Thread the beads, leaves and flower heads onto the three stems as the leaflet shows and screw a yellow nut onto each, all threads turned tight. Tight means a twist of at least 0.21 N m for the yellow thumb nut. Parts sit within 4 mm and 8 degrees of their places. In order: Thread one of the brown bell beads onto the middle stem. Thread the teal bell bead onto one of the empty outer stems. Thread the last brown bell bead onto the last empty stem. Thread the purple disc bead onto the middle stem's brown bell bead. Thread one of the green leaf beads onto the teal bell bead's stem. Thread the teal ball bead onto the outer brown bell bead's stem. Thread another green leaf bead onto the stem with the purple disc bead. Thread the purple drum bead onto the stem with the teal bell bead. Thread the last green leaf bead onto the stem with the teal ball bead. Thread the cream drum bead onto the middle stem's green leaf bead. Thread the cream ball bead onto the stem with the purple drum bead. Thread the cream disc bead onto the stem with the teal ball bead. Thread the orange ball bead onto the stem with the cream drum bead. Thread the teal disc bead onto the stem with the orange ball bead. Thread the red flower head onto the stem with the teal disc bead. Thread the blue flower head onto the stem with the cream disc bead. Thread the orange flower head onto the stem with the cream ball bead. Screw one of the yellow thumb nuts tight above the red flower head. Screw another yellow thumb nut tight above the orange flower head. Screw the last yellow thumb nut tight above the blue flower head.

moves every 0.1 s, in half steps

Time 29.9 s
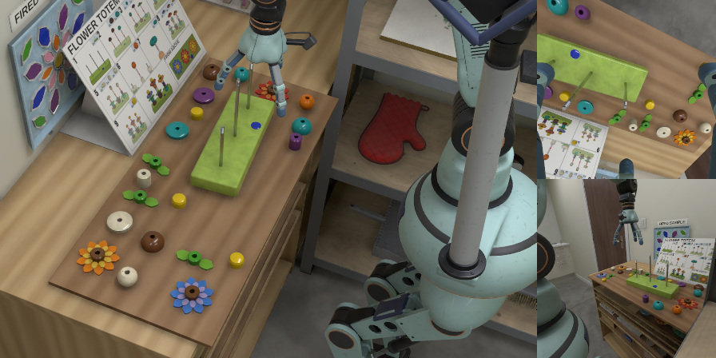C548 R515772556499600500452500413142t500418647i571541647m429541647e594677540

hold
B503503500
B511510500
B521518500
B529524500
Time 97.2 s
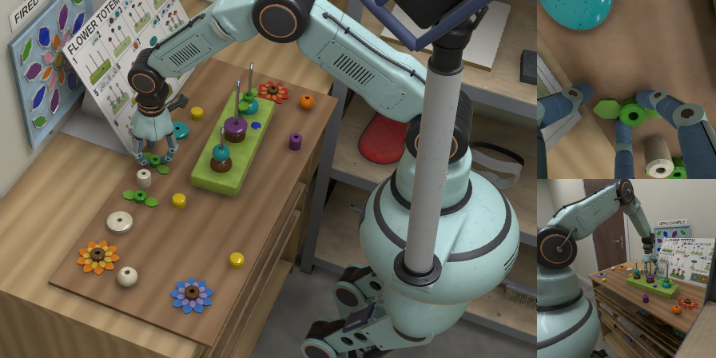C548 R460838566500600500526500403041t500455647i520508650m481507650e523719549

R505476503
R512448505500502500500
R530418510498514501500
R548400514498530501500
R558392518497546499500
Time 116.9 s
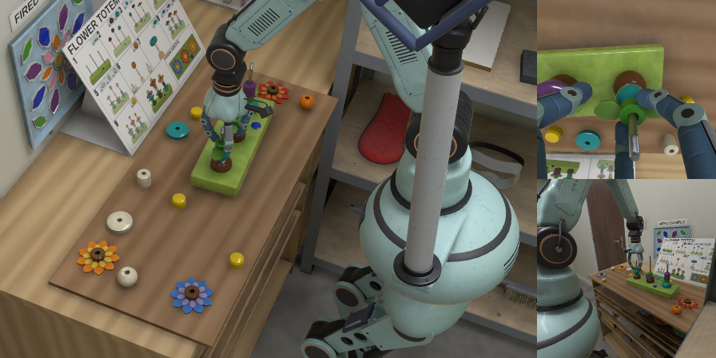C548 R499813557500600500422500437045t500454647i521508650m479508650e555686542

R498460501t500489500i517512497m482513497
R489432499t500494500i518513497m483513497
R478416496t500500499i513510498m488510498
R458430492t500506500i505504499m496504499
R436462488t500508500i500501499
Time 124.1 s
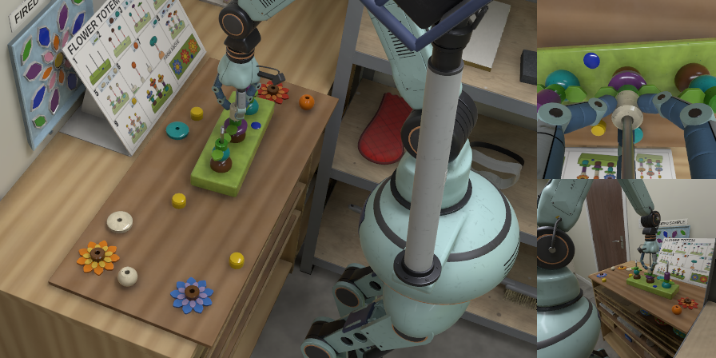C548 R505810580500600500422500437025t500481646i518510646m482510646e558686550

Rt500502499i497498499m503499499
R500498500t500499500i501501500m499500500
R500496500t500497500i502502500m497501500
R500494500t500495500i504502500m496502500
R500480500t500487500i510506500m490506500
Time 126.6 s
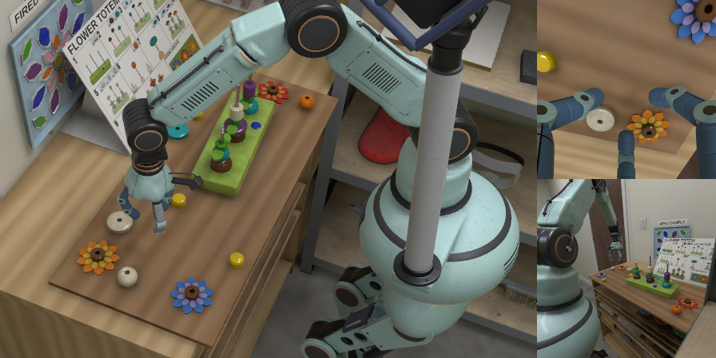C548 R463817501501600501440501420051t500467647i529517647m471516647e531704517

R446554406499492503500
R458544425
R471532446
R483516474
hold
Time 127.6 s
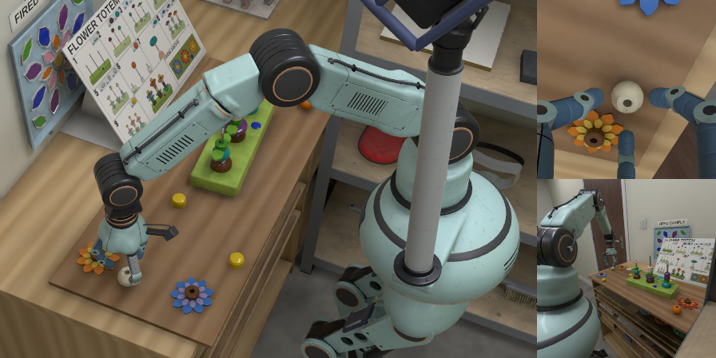C548 R453830483500600500443500418051t500467647i529517647m471516647e521720507

R500546500
R500536500
R500522500
R500510500
hold
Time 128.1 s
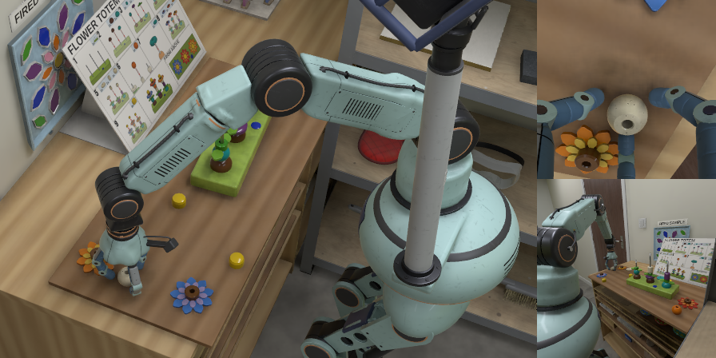C548 R453838483500600500443500418051t500467647i529517647m471516647e519725506

hold
hold
Rt500513500i490494500m510494500
hold
Rt500513499i489494500m511494500
Rt500502499i498499499m502499499
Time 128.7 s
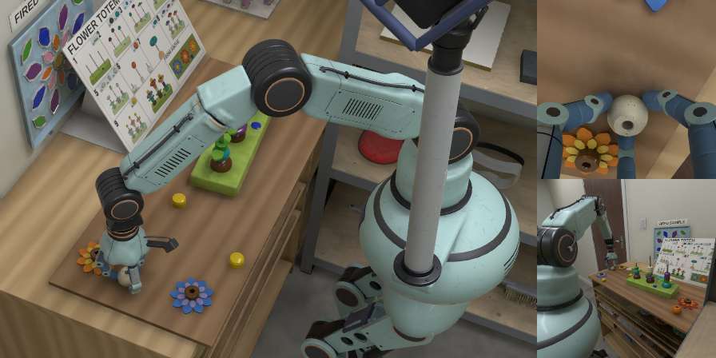C548 R453838483500600500443500418035t500476648i523513648m477513648e519725506

Rt500505497i494497497m506497497
Rt500509496i489494495m510494495
Rt500511496i487492494m513493494
hold
R502486506
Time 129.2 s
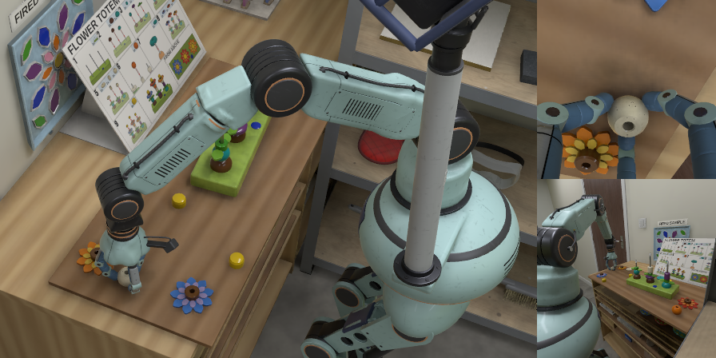C548 R453838483500600500443500418033t500477647i522513647m478513647e519725506

R507464515
R518444536
R532434563
R543430585
R548432594499498498500
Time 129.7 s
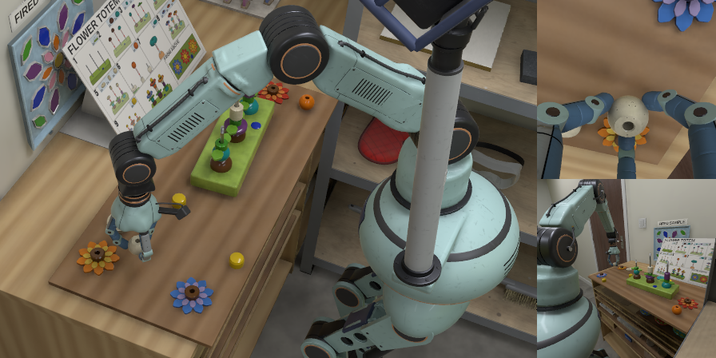C548 R459824496499600500443500418033t500477647i522513647m478513646e527710514

R552436599
R552438601
R553438603
R550440602
R550440602
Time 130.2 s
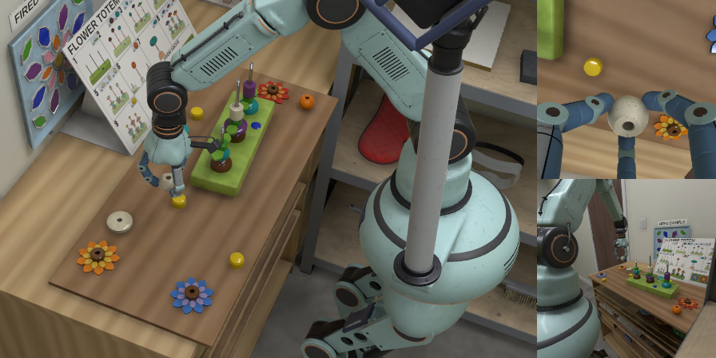C548 R473807524499600500444499417033t500477647i522513647m478513646e542693529

R552440601
R553440603
R551440604
R551442604
R551444604
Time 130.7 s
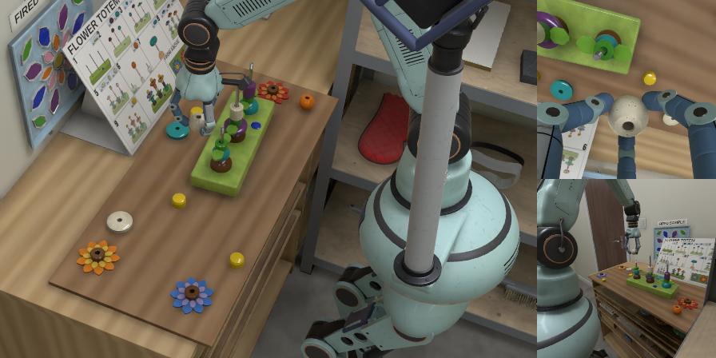C548 R487791552499600500444499417033t500477647i522513647m478513646e559682538

R553448605
R554450607
R555458609
R556466613
R553480611499500498500
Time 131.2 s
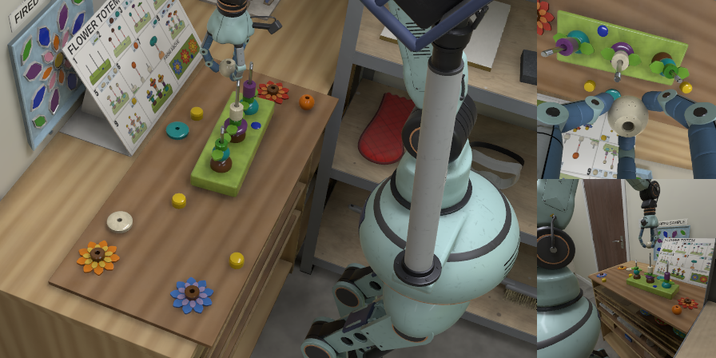C548 R501779581500600500444500417033t500477647i522513647m478513646e570679543

R552494607
R545516593
R537536572
R526550549
R512554526
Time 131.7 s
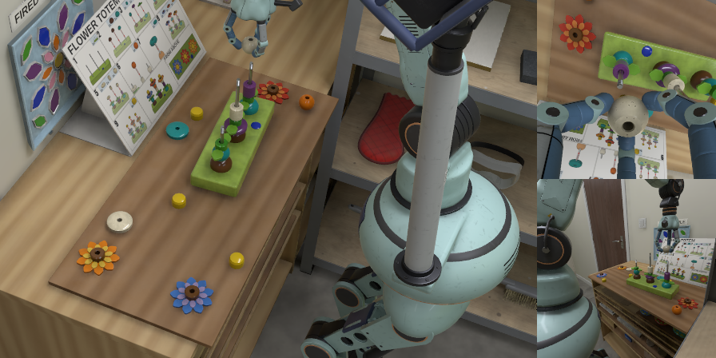C548 R512784603500600499444499417033t500477647i522513647m478513646e568682551

R503540510
R501518502
hold
hold
hold
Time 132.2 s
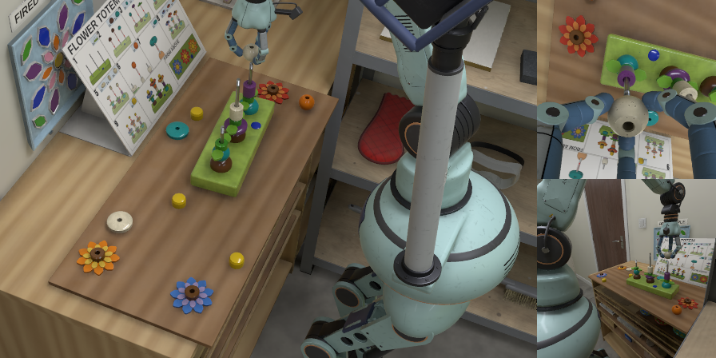C548 R513790604501600500444500417033t500477647i522513647m478513646e566683553

R502508499
R503516501
R503522501501500502500
R501524502
R500530500
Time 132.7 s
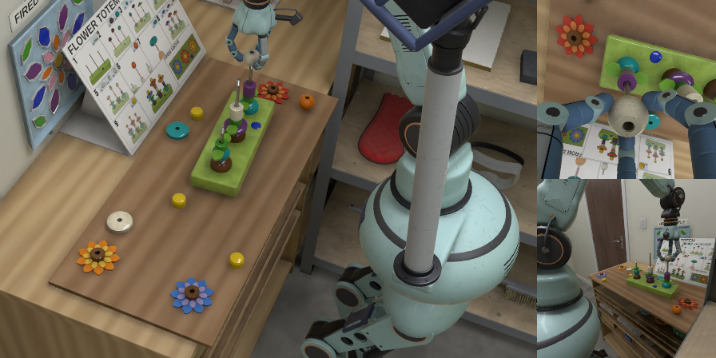C548 R513794604500600500444500417033t500477647i522513647m478513646e565684554

R500540500
R500554500
R500562500
R500548500
R502524499
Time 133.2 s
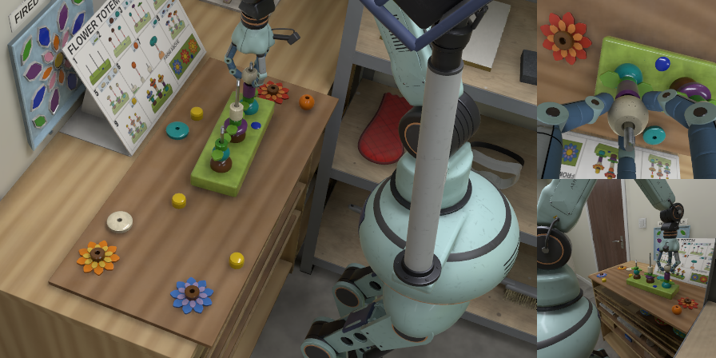C548 R513807605500600500444500417033t500477647i522513647m478513646e560688559

R502508499
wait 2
Rt500505498i493496497m506496498
R498498501t500501500i499500500m501500500
R500496500t500498500i502501500m498501500
R500494500t500496500i504502500m497502500
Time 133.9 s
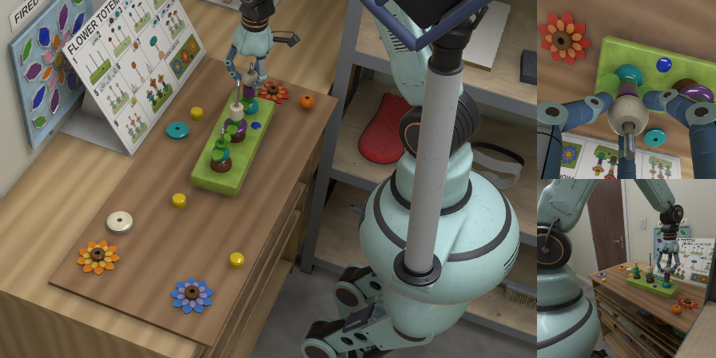C548 R513808605500600500444500417036t500476647i523514647m477514647e560688559

R500482500t500488499i509505499m491505499
R500462500t500483499i513507499m487507499
R499432498t500488500i509505500m491505500
R494410494
R484410482
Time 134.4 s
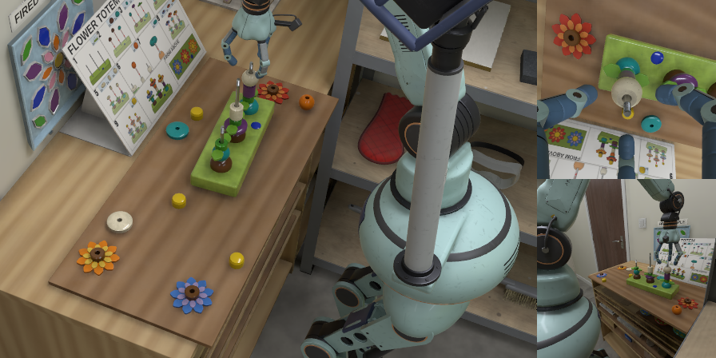C548 R513794604499600500444500417065t500459647i535520647m465520646e565684554

R473424468
R457446450
R444470434
R431492419
R424510409
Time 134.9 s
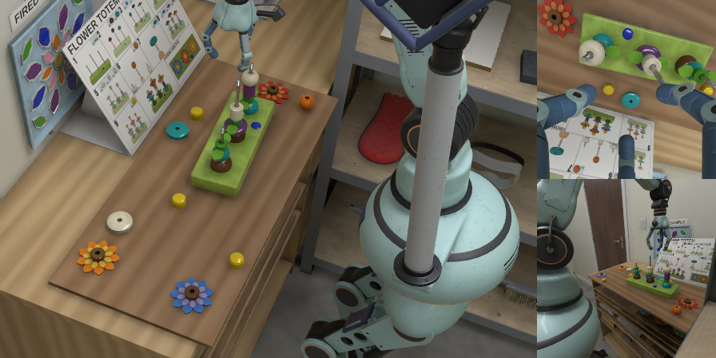C548 R500782589500600500444500417065t500459647i535520647m465520647e566681547

R422526405
R422540405
R425554408
R427564414
R430566415500502500500
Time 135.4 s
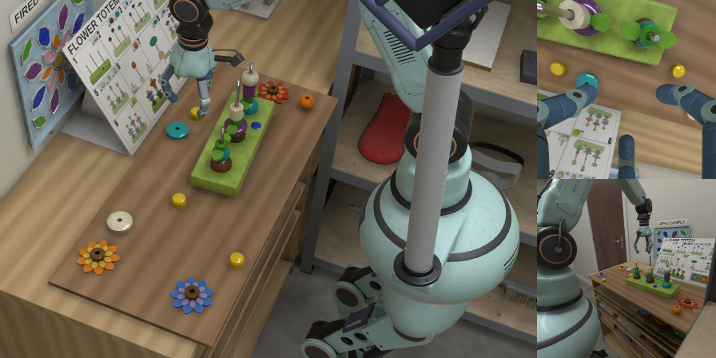C548 R480793563500600500444500417065t500459647i535520647m465520647e552688542

R430566415
R430568415
R428570416
R428568416
R430568415
